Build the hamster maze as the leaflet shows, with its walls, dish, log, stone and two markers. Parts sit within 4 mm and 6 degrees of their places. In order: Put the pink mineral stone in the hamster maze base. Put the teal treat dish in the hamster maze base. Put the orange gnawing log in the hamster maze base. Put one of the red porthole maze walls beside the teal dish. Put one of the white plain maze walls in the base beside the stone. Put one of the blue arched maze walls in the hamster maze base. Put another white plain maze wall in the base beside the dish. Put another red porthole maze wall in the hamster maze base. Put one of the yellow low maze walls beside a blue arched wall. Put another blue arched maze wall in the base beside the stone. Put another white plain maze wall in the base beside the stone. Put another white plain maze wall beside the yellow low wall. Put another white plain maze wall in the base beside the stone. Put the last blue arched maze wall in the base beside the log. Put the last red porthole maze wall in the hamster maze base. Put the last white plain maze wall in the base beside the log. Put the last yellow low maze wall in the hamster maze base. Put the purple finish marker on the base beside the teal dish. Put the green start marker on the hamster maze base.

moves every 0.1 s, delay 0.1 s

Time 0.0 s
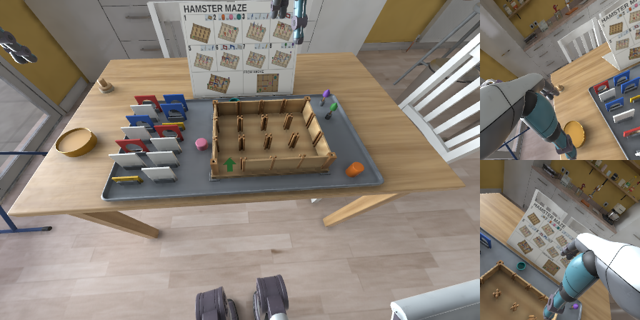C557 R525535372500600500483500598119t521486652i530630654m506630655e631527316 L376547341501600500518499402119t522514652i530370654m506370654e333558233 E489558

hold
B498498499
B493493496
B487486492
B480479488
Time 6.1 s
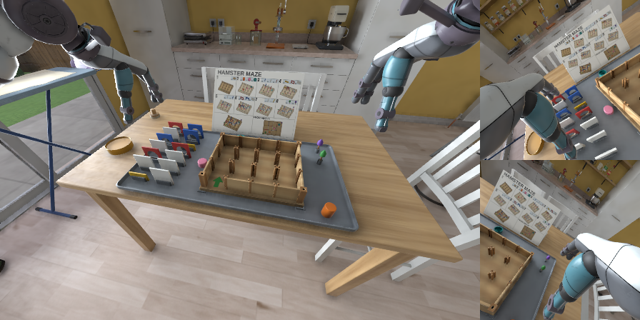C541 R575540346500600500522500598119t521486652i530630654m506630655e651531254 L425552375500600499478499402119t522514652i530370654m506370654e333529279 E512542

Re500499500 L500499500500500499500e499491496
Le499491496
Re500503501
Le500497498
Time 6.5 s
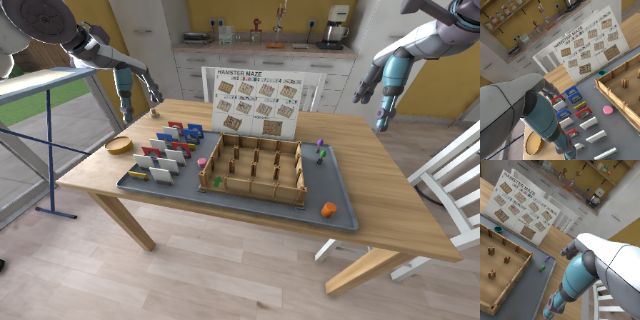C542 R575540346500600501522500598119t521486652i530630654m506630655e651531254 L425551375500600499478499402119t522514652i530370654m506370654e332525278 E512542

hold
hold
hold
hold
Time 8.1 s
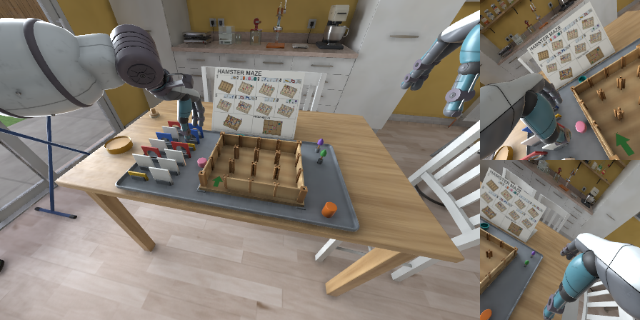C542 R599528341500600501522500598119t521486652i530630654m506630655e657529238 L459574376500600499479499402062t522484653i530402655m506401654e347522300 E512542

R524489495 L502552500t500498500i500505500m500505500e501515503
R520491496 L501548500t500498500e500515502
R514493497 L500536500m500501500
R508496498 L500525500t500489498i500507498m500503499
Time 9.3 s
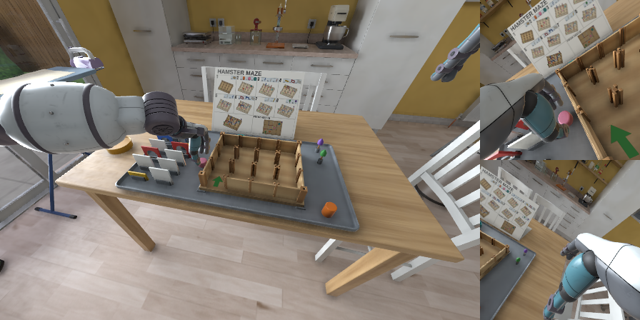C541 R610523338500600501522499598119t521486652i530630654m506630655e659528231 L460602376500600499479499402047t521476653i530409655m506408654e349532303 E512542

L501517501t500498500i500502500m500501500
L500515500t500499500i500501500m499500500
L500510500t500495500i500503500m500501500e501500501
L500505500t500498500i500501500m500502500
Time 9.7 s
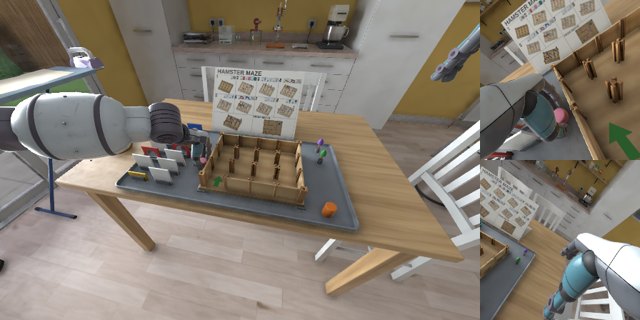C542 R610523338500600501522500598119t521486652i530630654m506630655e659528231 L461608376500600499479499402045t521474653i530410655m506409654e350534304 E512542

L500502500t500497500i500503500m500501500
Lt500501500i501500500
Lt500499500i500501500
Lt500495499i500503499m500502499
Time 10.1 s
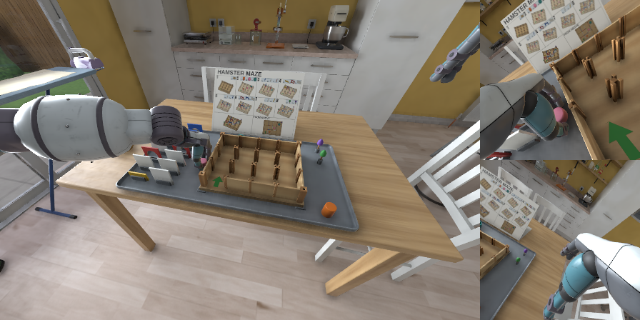C542 R610524338500600501522499598119t521486652i530630654m506630655e659529231 L461610377500600499479499402041t521472653i530412655m506410654e350534304 E512542

Lt501491499i500506499m500503500
Lt501489498i500507498m500504499
Li500506499m500503500
Lt500494499m500503500
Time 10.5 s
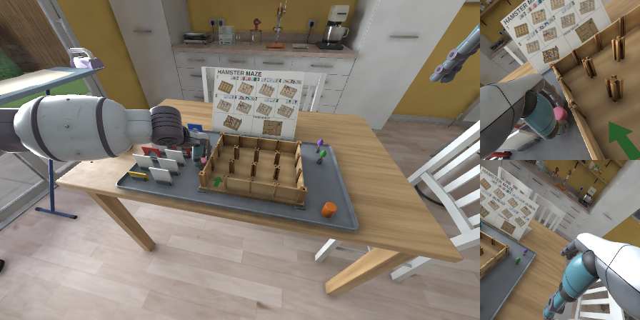C542 R610524338500600501522499598119t521486652i530630654m506630655e659529231 L461610376500600499479499402031t522466652i530416654m506413654e350534304 E512542

hold
Lt500494499i500506499
Lt501493499i500507499m500502500
hold
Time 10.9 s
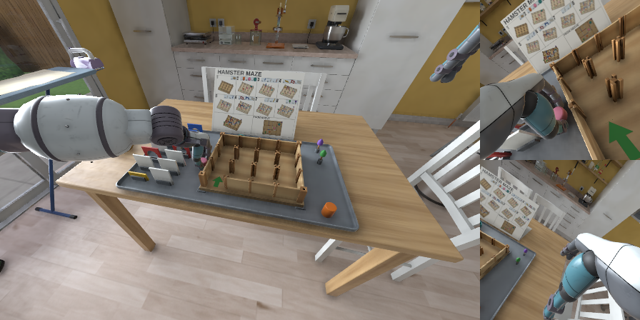C542 R610524338500600501522499598119t521486652i530630654m506630655e659528231 L461610377500600499479499402030t522466652i530416654m506415654e350534304 E512542

Lt501492498i499507499m500503499
L500499500t501491498i499507499
L500492500
L500482500i500508498
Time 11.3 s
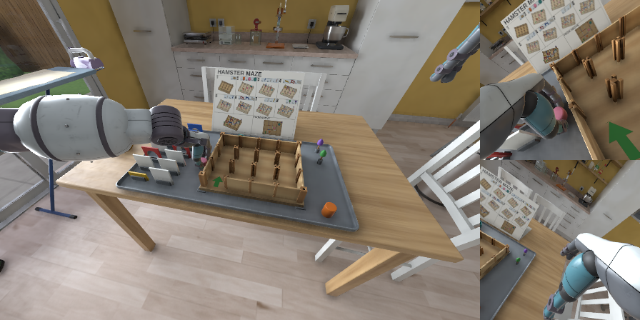C542 R610524338500600501522499598119t521486652i530630654m506630655e659528231 L461609376500600499479499402029t522466653i530417655m505415654e350534304 E512542

L500469500
L501460500
L505460499e503484502
L513466498e508484508
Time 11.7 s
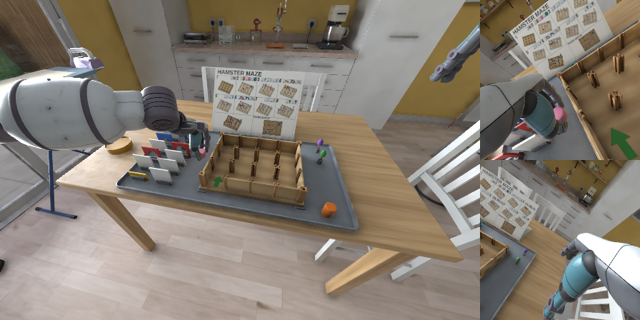C542 R610524338500600501522499598119t521486652i530630654m506630655e659528231 L461595376500600499479499402029t522466653i530417654m505415654e349531303 E512542

L527475496e517488518
Re500498499 L540482493e527488527
L549490492
L554495491
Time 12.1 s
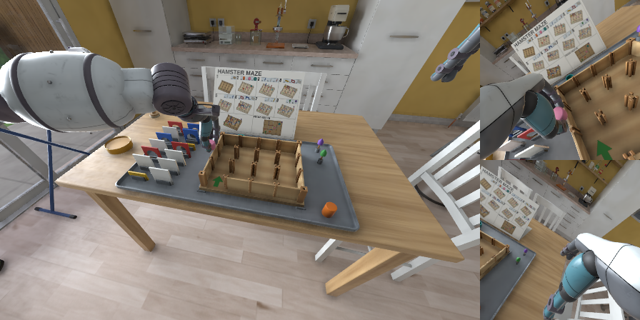C542 R610523338500600501522500598119t521486652i530630654m506630655e659529231 L474585374500600499479499402029t522466653i530417654m505415654e355525309 E512542

L555500490e543494535
L554500491e547491533
L554500491e548495531
L554499491500500500500e550498529
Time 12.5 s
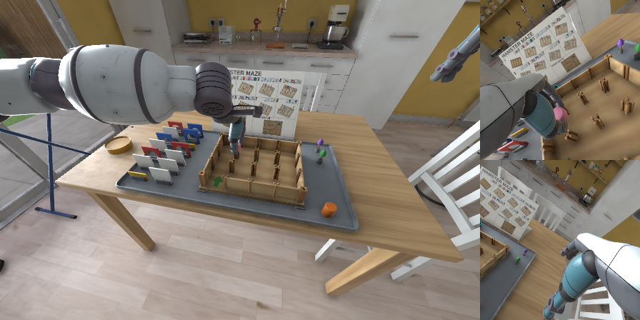C542 R610523338500600500522500598119t521486652i530630654m506630655e659528231 L497585370500600499479499402029t522466653i530417654m505415654e374522324 E512542

L551501491e548497525
L546503492e543496520
L534505494
L522506496
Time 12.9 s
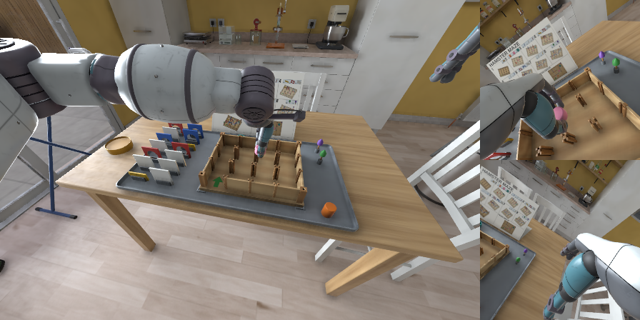C542 R610524338500600500522500598119t521486652i530630654m506630655e659528231 L518586366500600499479499402029t522466653i530417654m505415654e394521335 E512542

L510505498
hold
hold
hold
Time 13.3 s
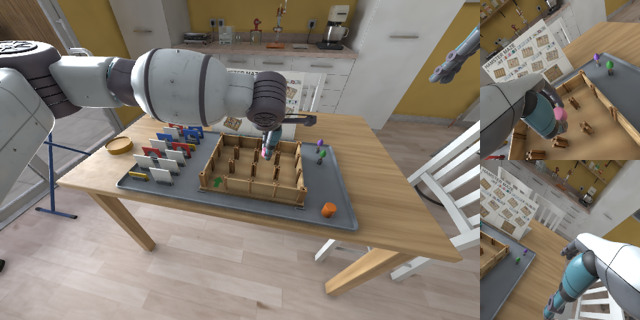C542 R610524338500600500522500598119t521486652i530630654m506630655e659528231 L522588365500600499479499402029t522466653i530417654m505415654e400522337 E512542

L500508500
L500517500
L500525501
L500527501e502514502
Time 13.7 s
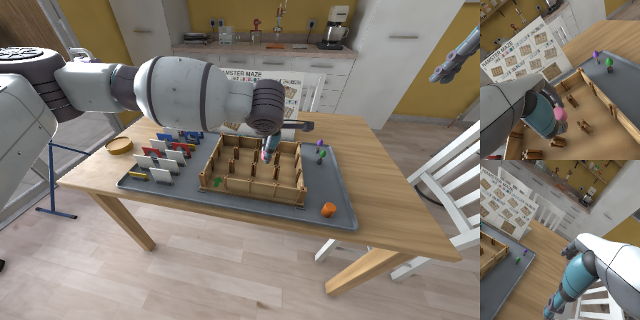C542 R610524338500600501522499598119t521486652i530630654m506630655e659528231 L522593365500600499479499402029t522466653i530417654m505415654e400525338 E512542

L500526500e502511502
L500522499e501510501
L500516500e499508500
L500512500t501493499i500506499e499506500
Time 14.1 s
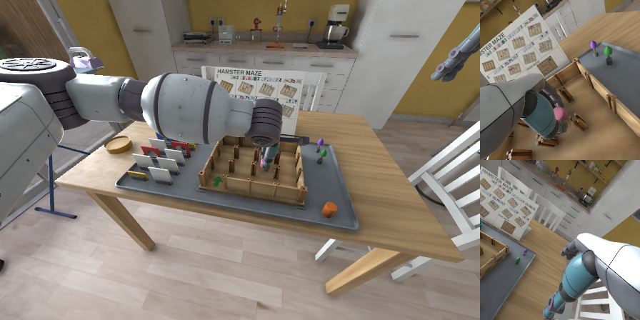C542 R610523338500600501522499598119t521486652i530630654m506630655e659528231 L522602365500600499479499402029t522466653i530417654m505415654e401529338 E512542

L500508499t500498500i500502500m500501500
L500504500t500501500i500499500m500499500
hold
Li500499500m500498500
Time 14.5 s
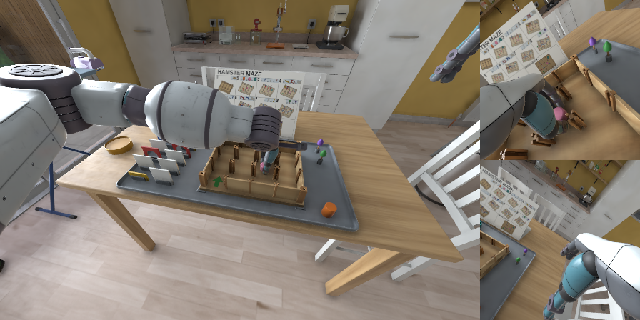C542 R610524338500600501522500598119t521486652i530630654m506630655e659528231 L522605365500600499479499402032t521468653i530416655m505415654e401531338 E512542

Lt500501500i500499500
Lt500503500i500497500m500497500
Lt500504500i500496500
Lm500499500
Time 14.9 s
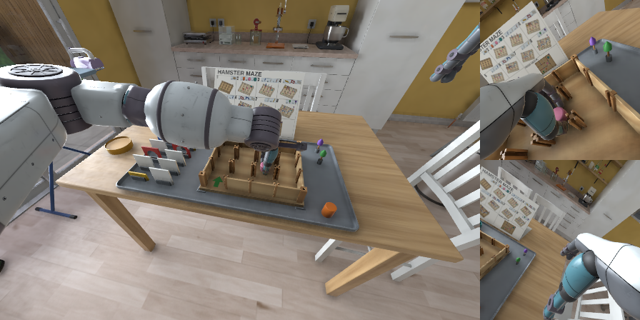C542 R610524338500600501522499598119t521486652i530630654m506630655e659528231 L522605365500600499479499402036t521469653i530414655m505413654e401531338 E512542

Lt500502500m500499500
L500495500t500502500
L500488500
L500479500
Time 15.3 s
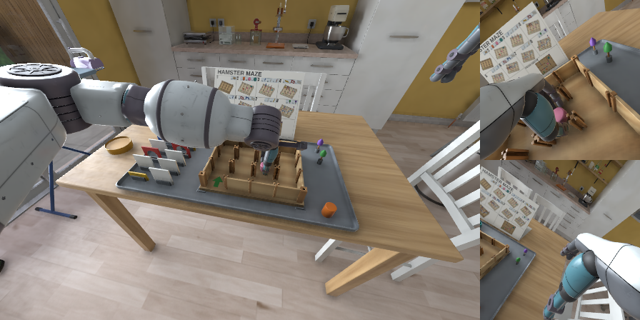C542 R610524338500600501522499598119t521486652i530630654m506630655e659528231 L522604365500600499479499402040t521472653i530412655m505411654e401531338 E512542

L500473500i500499500e499486499
L500470500e497481498
L500471500e497482498
L501477500
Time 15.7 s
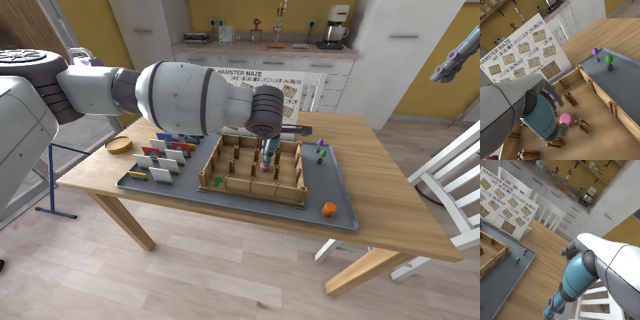C542 R610524338500600501522499598119t521486652i530630654m506630655e659529231 L522593365500600499479499402042t521473653i530411655m505411654e400526338 E512542

L500486500
L500492500
L500497500
hold
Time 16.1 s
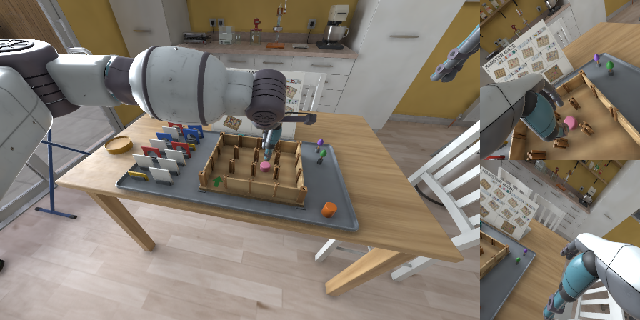C542 R610523338500600501522499598119t521486652i530630654m506630655e659528231 L522587365500600499479499402042t521473653i530411655m505411654e400522337 E512542

hold
hold
Lt500505501i499494501m501504498
Lt500517502i496481502m501520485
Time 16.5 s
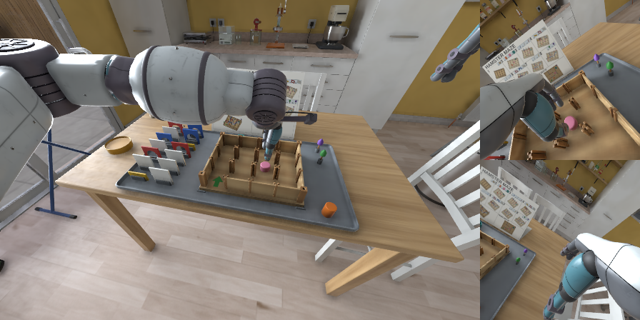C542 R610523338500600501522499598119t521486652i530630654m506630655e659528231 L522587365500600499479499402042t521473653i530411655m505411654e400521337 E512542

Lt501527502i494468501m502532463
Lt501531499i493469497m502529452
Lt501526497i495479496m502514461
Lt500516497m501501477
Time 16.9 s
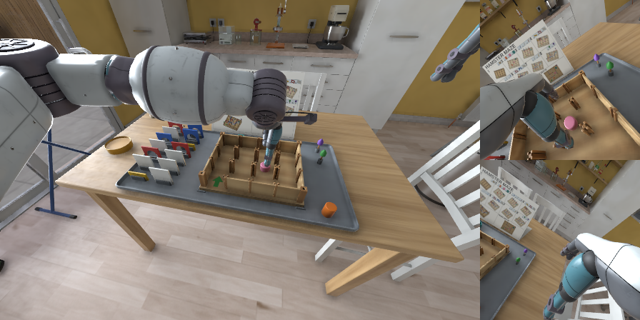C542 R610523338500600501522499598119t521486652i530630654m506630655e659528231 L522587365500600499479499402071t522502654i524378655m508445611e400521337 E512542

Lm501501488
Lm500501493
Lt500497501i499502501
L498496503500503499500t499494501i499506501m500500499
